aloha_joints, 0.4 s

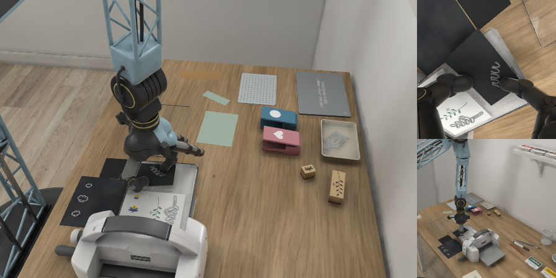R joints 9 58 3 127 21 -6 -82, 503 -44 819, 0 1 -100, 59 81 1, 42, tips 0 -34 158, 30 124 157, 0 31 160, -30 125 157. Torso joints 691. Camera 735 -637 1557, -12 70 -70, 99 15 -1
[0.152, 1.013, 0.050, 2.224, 0.364, -0.098, -1.427, 0.27, 0.000, -0.034, 0.158, 0.030, 0.124, 0.157, 0.000, 0.031, 0.160, -0.030, 0.125, 0.157, 0.691]

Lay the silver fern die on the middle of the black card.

[0.176, 1.017, 0.066, 2.227, 0.352, -0.109, -1.431, 0.23, 0.000, -0.030, 0.157, 0.030, 0.120, 0.160, 0.000, 0.026, 0.158, -0.030, 0.121, 0.160, 0.691]
